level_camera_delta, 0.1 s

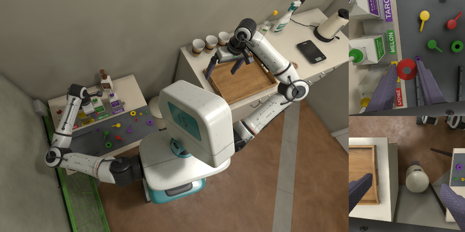R 306 710 534, 0 100 0, -96 0 -29, 128. L -355 1046 437, 0 100 0, 48 0 -88, 36. Base. Camera 1231, 11 91 39, 99 -12 0

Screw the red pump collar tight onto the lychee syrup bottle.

L467486502500481501492 B500500500
